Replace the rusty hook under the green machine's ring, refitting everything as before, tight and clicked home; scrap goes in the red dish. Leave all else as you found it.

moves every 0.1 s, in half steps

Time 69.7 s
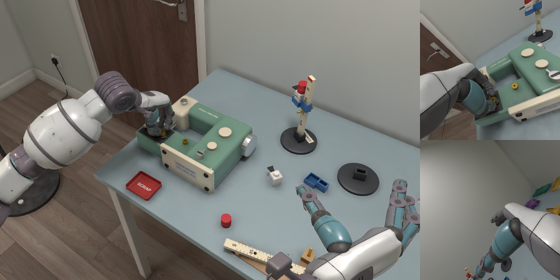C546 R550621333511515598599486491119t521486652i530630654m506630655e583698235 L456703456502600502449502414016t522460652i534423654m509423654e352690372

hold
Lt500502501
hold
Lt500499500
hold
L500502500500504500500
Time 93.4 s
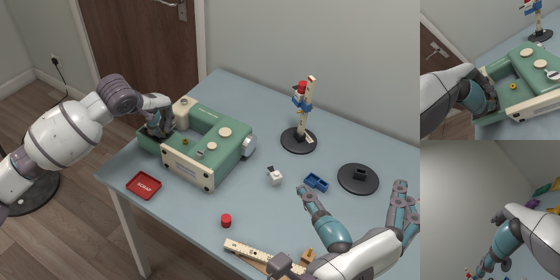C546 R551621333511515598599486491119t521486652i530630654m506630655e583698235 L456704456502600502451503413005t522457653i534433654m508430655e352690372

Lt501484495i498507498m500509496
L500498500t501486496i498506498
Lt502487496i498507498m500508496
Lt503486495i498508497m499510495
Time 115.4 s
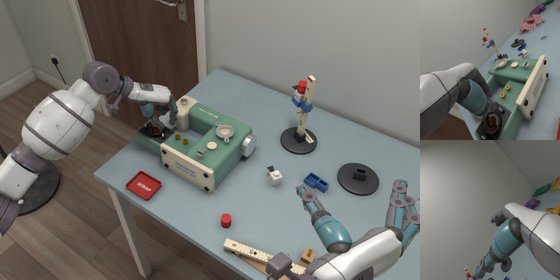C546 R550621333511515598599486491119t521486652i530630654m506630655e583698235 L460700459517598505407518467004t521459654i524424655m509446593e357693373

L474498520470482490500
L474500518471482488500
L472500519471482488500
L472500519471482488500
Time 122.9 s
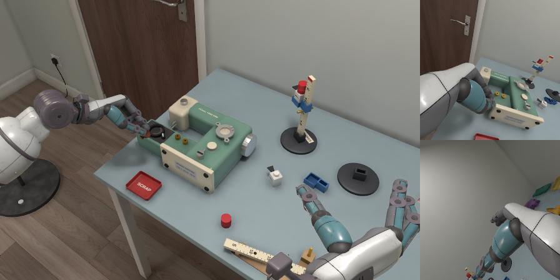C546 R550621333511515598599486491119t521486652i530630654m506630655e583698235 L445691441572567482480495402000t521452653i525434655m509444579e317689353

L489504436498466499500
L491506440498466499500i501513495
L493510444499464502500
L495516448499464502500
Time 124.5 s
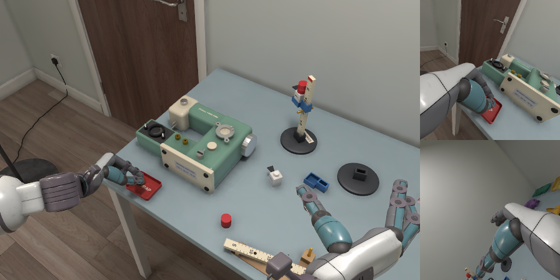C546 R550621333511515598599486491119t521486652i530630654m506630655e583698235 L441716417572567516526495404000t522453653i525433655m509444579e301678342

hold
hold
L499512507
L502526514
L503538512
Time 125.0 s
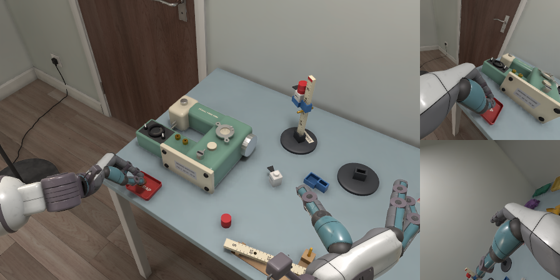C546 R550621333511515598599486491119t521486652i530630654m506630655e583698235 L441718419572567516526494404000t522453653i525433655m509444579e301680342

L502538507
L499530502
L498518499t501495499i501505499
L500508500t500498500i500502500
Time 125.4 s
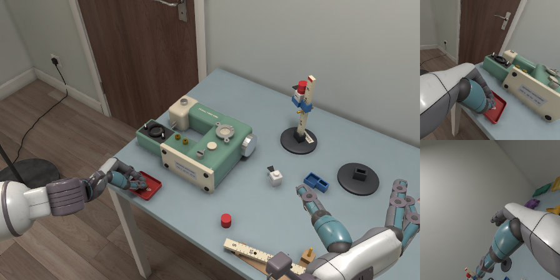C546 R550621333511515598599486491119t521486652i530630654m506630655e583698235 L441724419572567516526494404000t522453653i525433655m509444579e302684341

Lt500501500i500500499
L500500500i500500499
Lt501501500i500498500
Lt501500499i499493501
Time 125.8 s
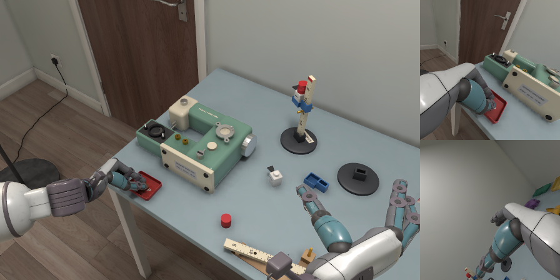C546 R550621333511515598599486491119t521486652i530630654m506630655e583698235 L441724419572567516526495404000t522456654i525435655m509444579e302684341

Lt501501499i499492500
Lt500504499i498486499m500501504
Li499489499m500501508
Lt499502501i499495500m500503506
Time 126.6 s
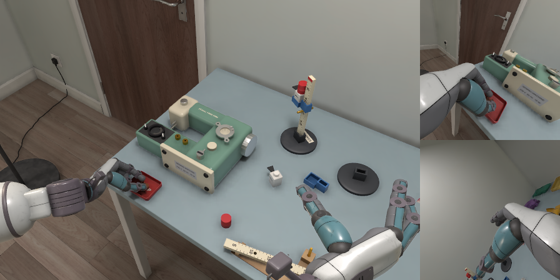C546 R550621333511515598599486491119t521486652i530630654m506630655e583698235 L441724419572567516526494404002t522459653i524425655m509447590e302684341

Lm500499502
L500498500m500499502
L500484500m500499502
L500462500
L502432501
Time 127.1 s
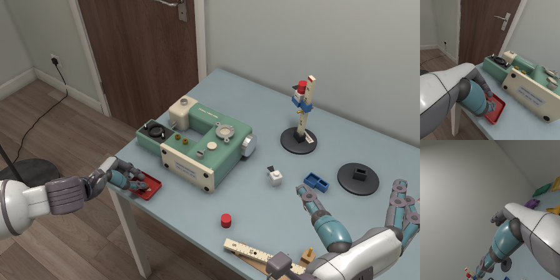C546 R550621333511515598599486491119t521486652i530630654m506630655e583698235 L441722419572567516526494404003t522459653i524425655m509446592e302683342

L507410498t500501500i500499500
L527410488503504500500e519500518
L548426481504508501500e533528526
L553454480508518503500
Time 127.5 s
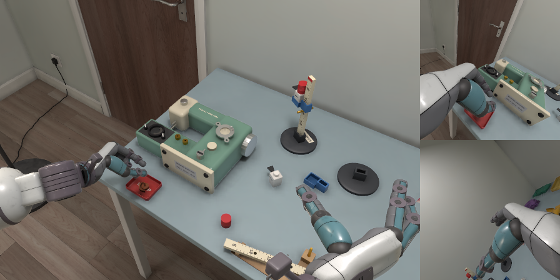C546 R550621333511515598599486491119t521486652i530630654m506630655e583698235 L444705418573567515524496403004t522459653i524424655m509446593e305683345

L546476483512528504500
L543486483514534505500
L546488483514536505500
L555492482515536504500
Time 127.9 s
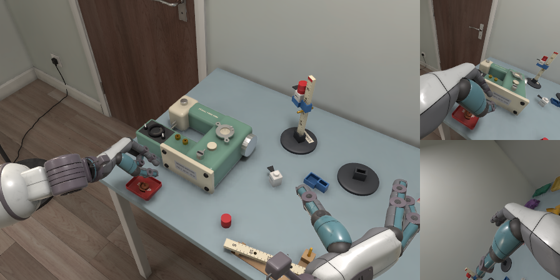C546 R550621333511515598599486491119t521486652i530630654m506630655e583698235 L456700413572570505502505400004t522460653i524424655m509446593e309687348

L559496480515536504500
L562498475516536505500
L565498475515534507500
L566498473514534505500
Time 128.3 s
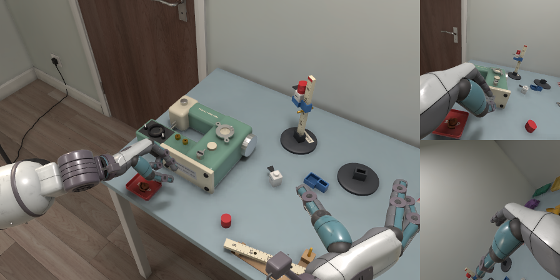C546 R550621333511515598599486491119t521486652i530630654m506630655e583698235 L467699408569572496479515403004t522460653i524424655m509446593e317693352

L568498474514536505500
L567500476515536504500e549516528
L567498476515534504500
L563500478514534505500
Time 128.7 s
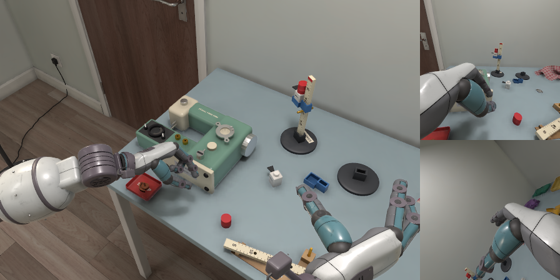C546 R550621333511515598599486491119t521486652i530630654m506630655e583698235 L480699403563576487455523414004t522460653i524424655m509446593e328697358

L563500478514534505500
L562498479514536505500
L562498479516536505500
L562498482516534505500
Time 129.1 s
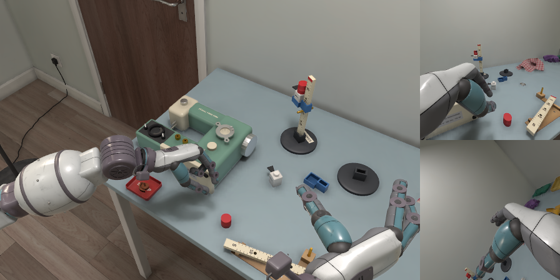C546 R550621333511515598599486491119t521486652i530630654m506630655e583698235 L493699398556581480434528431004t522460653i524424655m509446593e341700364

L562500482514534505500
L566498483514534505500
L575498482515534507500
L580498481515534507500e598498528
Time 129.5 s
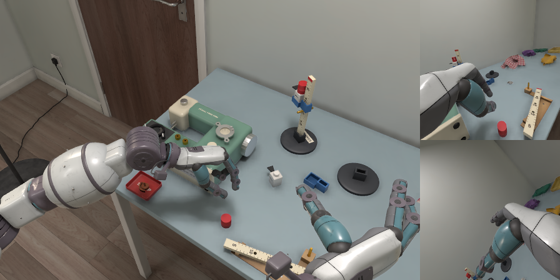C546 R550621333511515598599486491119t521486652i530630654m506630655e583698235 L506699394546585476418531453004t521460653i524424655m509446593e358702370

L583500481515534507500e602494526
L582498485514534505500e602492521
L580498488514536505500
L577498492515534507500
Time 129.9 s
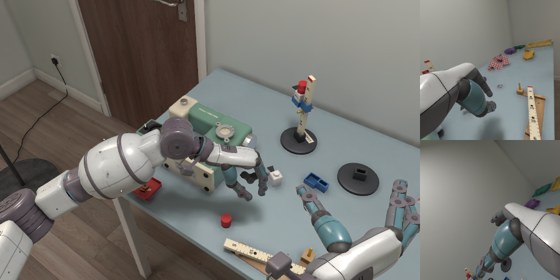C546 R550621333511515598599486491119t521486652i530630654m506630655e583698235 L523699390536590474407531478004t522460653i524424655m509446593e379701374

L576500493516534505500
L575498495516534505500
L575500495515534507500
L575498495515534507500
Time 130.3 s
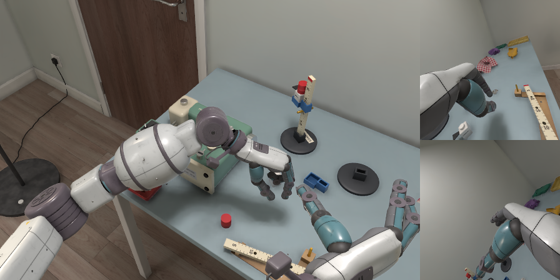C546 R550621333511515598599486491119t521486652i530630654m506630655e583698235 L540699389524594477404527509004t521460653i524424655m509446593e402697375

L575500495515534507500
L573498494516534505500
L575500492516534505500e609448483
L571500494515534507500
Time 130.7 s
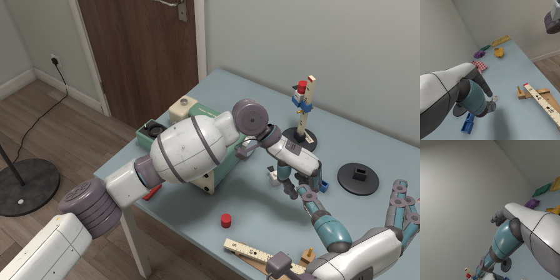C546 R550621333511515598599486491119t521486652i530630654m506630655e583698235 L555699388515597482409521536004t521460653i524424655m509446593e426688372

L568502494515534507500
L562504495516534505500
L558508494518534506500
L552512495518532506500
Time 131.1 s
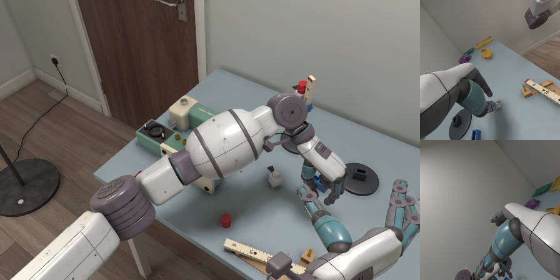C546 R550621333511515598599486491119t521486652i530630654m506630655e583698235 L568700387507599489420512559004t521460653i524424655m509446593e449676364

L549520492515528507500
L545546494509518505500
L541568496e569480447
L527568501e536496467
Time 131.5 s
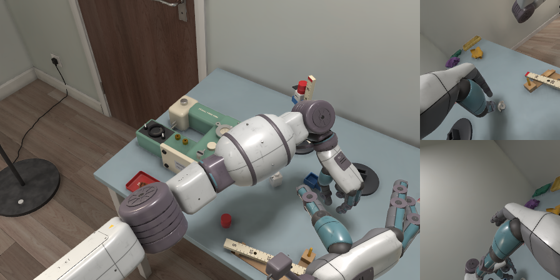C546 R550621333511515598599486491119t521486652i530630654m506630655e583698235 L576707386503600494429506570004t521460653i524424655m509446593e467668352

L510544503e509502492
L500524503e493506502
L499508502e492502504
Le495496504
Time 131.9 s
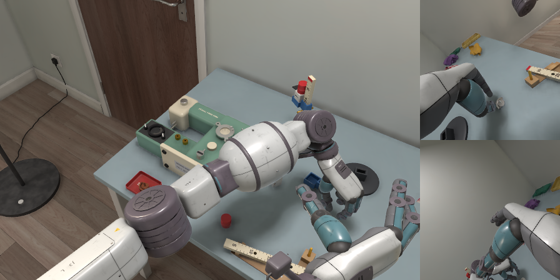C546 R550621333511515598599486491119t521486652i530630654m506630655e583698235 L579715386503600495429506570004t522460653i524424655m509446593e468668351

hold
hold
hold
L495512494
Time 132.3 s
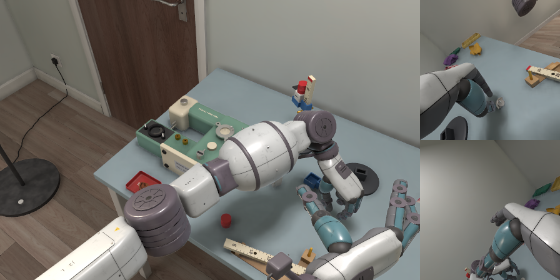C546 R550621333511515598599486491119t521486652i530630654m506630655e583698235 L579715386503600495429506570004t522460653i524424655m509446593e468668351

L491524488501500498500
L489532489
L492530494
L495528496
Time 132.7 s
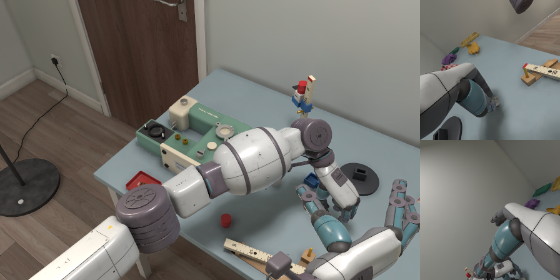C546 R550621333511515598599486491119t521486652i530630654m506630655e583698235 L577720384504600496429505570004t522460653i524424655m509446593e462674356

L500524497
L500514500
hold
hold
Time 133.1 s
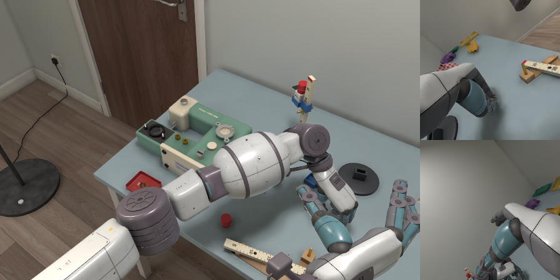C546 R550621333511515598599486491119t521486652i530630654m506630655e583698235 L577724384504600496429506570004t522460653i524424655m509446593e462676356

Lt500499500i500502500
Lt500496500i501505500
Li501506500
Lt500496500i501506500
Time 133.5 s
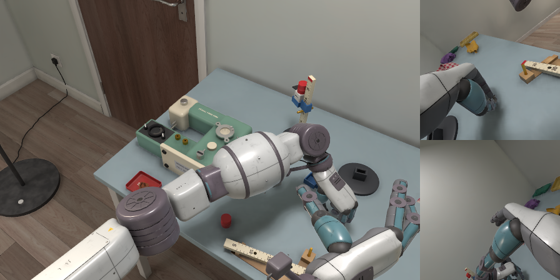C546 R550621333511515598599486491119t521486652i530630654m506630655e583698235 L577724384504600496429506570000t522456653i525429655m509446593e462676356

Lt500496500i501506500
Li501506500
Lt500499500i500503499
Lt500497499i500505498
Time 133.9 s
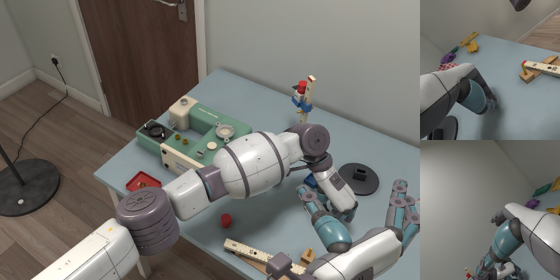C546 R550621333511515598599486491119t521486652i530630654m506630655e583698235 L577724384504600496429506570000t522455653i525433655m509446593e462676356

Lt501492497i501508496m500500496
Lt501488496i502511496
Lm500500496
Lm500500496
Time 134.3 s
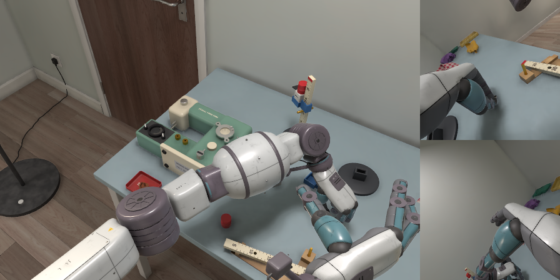C546 R550621333511515598599486491119t521486652i530630654m506630655e583698235 L577724384504600496429506570000t521453653i525434655m509446589e462676356

Lt502490497m500500496
Lm500500496
Lm500500496
hold
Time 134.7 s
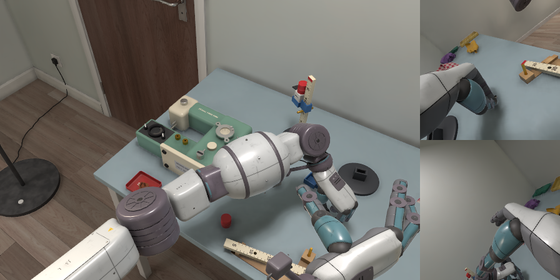C546 R550621333511515598599486491119t521486652i530630654m506630655e583698235 L577724384504600496429506570000t521454653i525434655m509446583e462676356

Lm500500496
L500498500
L500484500
L500464500m500498498
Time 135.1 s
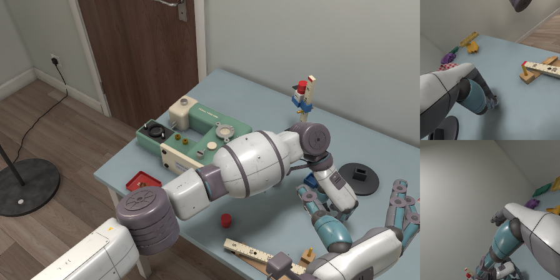C546 R551621333511515598599486491119t521486652i530630654m506630655e583698235 L577722384504600496429506570000t521454653i525434655m509446580e462676356

L500434500
L499410502e501448506
L486398505
L471402511
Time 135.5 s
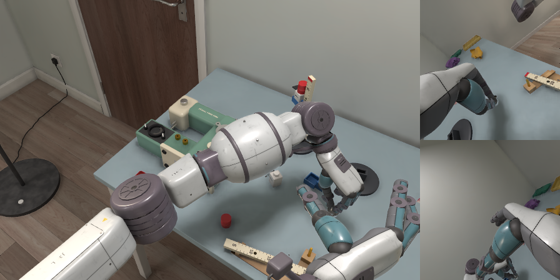C546 R551621333511515598599486491119t521486652i530630654m506630655e583698235 L575704384504600496429505570000t521454653i525434655m509444578e460667357

L455426518500492500500
L448450525499482502500
L446474524499472502500e406508553
L451482520500466500500e402508551
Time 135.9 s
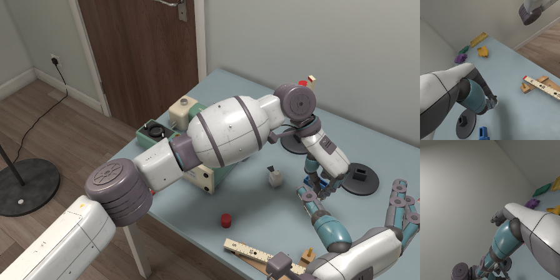C546 R550621333511515598599486491119t521486652i530630654m506630655e583698235 L565694389504600498419504559000t521454653i525434655m509444578e446665367

L450488519500462500500e403510546
L448490521500462500500e405512538
L444494523501462498500e405506535
L440496525501464498500e405502530
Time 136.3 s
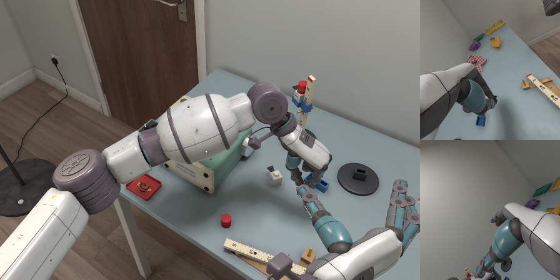C546 R551621333511515598599486491119t521486652i530630654m506630655e583698235 L554693394504600500406504535000t521454653i525434655m509444578e426666375

L434496527498464499500e404500526
L431498527498462499500
L431498527500462500500
L431500527502464501500
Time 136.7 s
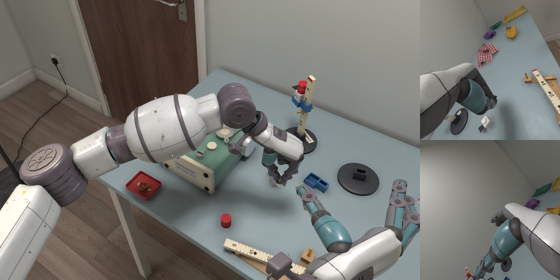C546 R550621333511515598599486491119t521486652i530630654m506630655e583698235 L541692399505600501401505511000t521454653i525434655m509444578e407666380

L434498530502464501500
L434500530500464500500e422490506
L437500529500464500500t503490497e426486504
L438500528502462501500
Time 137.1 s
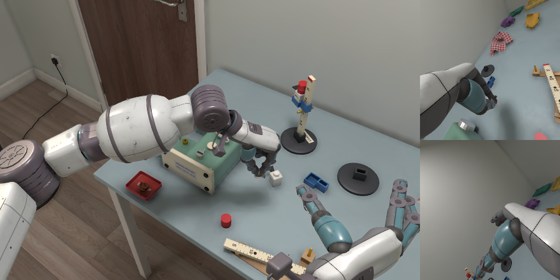C546 R550621333511515598599486491119t521486652i530630654m506630655e583698235 L526692406504600503402505482000t521454653i525434655m509444578e390664382

L441500527502462501500
L442500529502462501500
L444500530502464501500
L444500530502464501500
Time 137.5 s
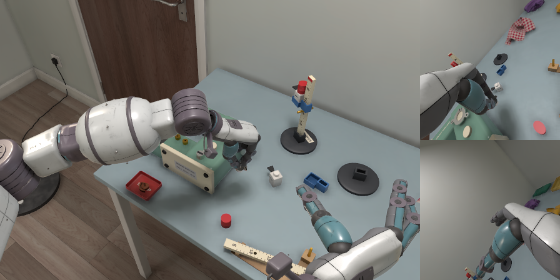C546 R550621333511515598599486491119t521486652i530630654m506630655e583698235 L515692411503600505409505459000t522454653i525434655m509444578e379663381

L436500537502462501500e446488494
L426500544502462501500e445488493
L422498548502462501500e446492491
L426500549502464501500e453496492
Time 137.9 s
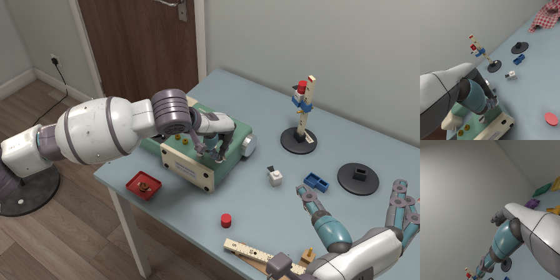C546 R550621333511515598599486491119t521486652i530630654m506630655e583698235 L499692421502600507426506433000t522454653i525434655m509444578e368662380

L434500550502464501500e465496493
L439502549502462501500e469496494
L442500549502462501500e478494496
L444500550502462501500e482496497
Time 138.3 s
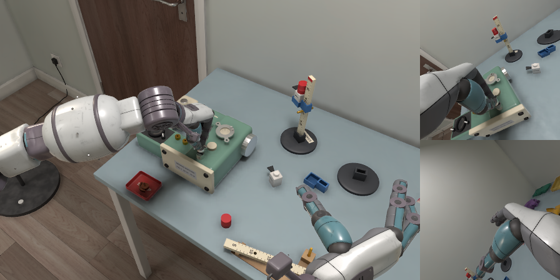C546 R550621333511515598599486491119t521486652i530630654m506630655e583698235 L486692431500600507446506416000t522454653i525434655m509444578e361661379

L445500551502462501500e485496496
L444500550503462502500
L444500550503462502500
L444500550502464501500
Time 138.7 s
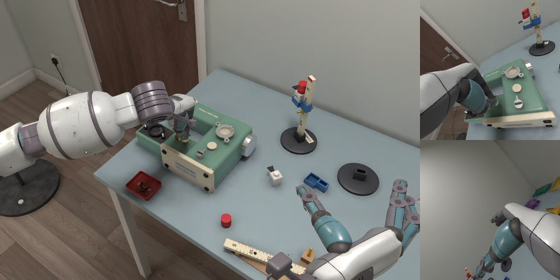C546 R550621333511515598599486491119t521486652i530630654m506630655e583698235 L474692442497600508471507404000t522454653i525434655m509444578e359660378

L444500550502464501500
L444502550502462501500e500492500
L446502550502462501500e500490500
L446500550503462502500
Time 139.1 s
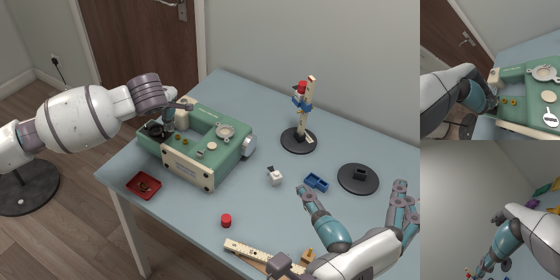C546 R550621333511515598599486491119t521486652i530630654m506630655e583698235 L464692451496600508494507400000t522454653i525434655m509444578e358659378

L448500548503462502500
L449504546502464501500
L454514540502468501500
L461524533502474501500
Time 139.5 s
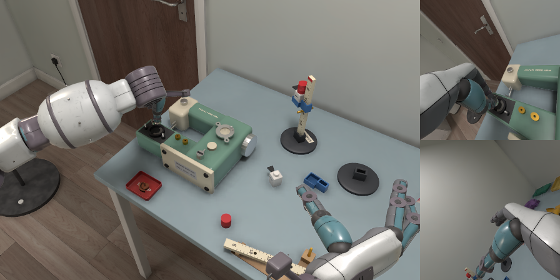C546 R550621333511515598599486491119t521486652i530630654m506630655e583698235 L452694461494600507522509403000t522454653i525434655m509444578e360660378

L477530520502486501500e500504500
L490532510
L496522502
L500510500
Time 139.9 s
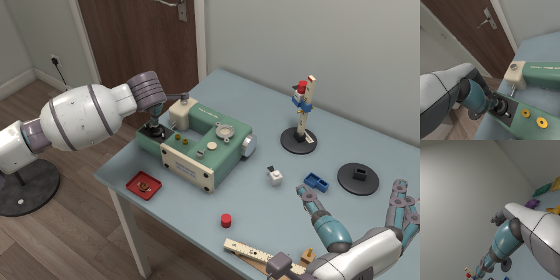C546 R550621333511515598599486491119t521486652i530630654m506630655e583698235 L450699464493599507526509404000t522454653i525434655m509444578e360662378

hold
hold
L500500500500498500500
hold
hold
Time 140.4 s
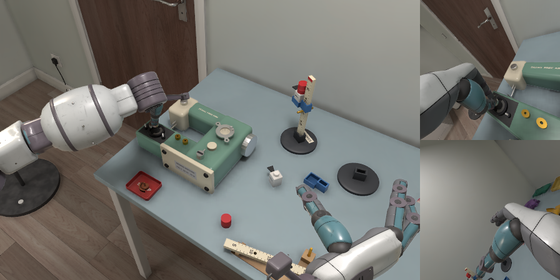C546 R550621333511515598599486491119t521486652i530630654m506630655e583698235 L450699464493599507527509404000t522454653i525434655m509444578e360662378

L502510497500504503500
L504522495500506503500t503489497i501509497
L502526497500504503500
L501520498
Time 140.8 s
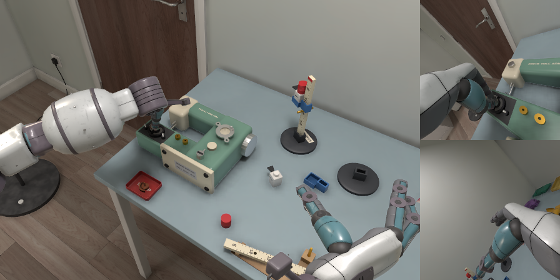C546 R550621333511515598599486491119t521486652i530630654m506630655e583698235 L450703463491599508524510403000t522453653i525433655m509444578e359663378

L501516498
L500514500
L500510500
hold
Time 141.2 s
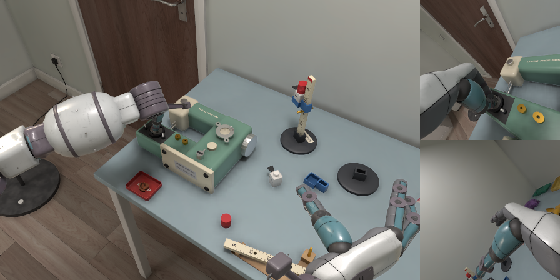C546 R550621333511515598599486491119t521486652i530630654m506630655e583698235 L450705463491599508524510403000t522453653i525433655m509444578e359664378

hold
Lt501495498i501505498
Lt500501500i500501500
Li500499500
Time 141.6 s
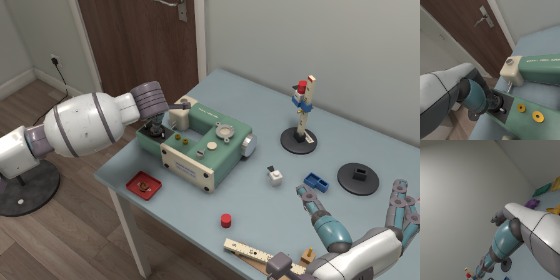C546 R550621333511515598599486491119t521486652i530630654m506630655e583698235 L450706463491599508524510403000t522454653i525432655m509444578e359664378

hold
Lt500501500i500499500
Li500499500
Lt500505500i499495500m500500501
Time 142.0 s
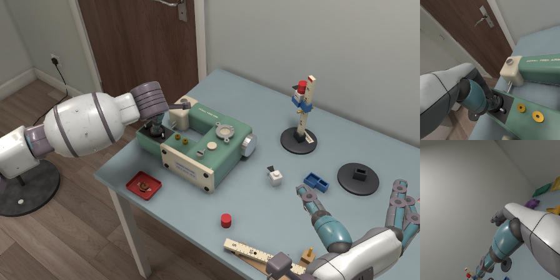C546 R550621333511515598599486491119t521486652i530630654m506630655e583698235 L450706463491599508524510403000t522455653i525431655m509444578e359664378

Lt500506500i499493499m500499504
Lt500505500m500501506
Lt500501500m500502510
Lm500501506
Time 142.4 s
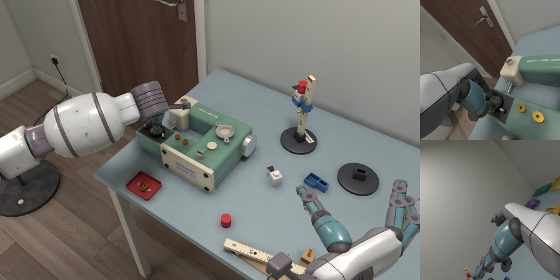C546 R550621333511515598599486491119t521486652i530630654m506630655e583698235 L450706463491599508524510403006t521460653i524425654m509444583e359664378

hold
Lm500500503
Lm500500503
hold
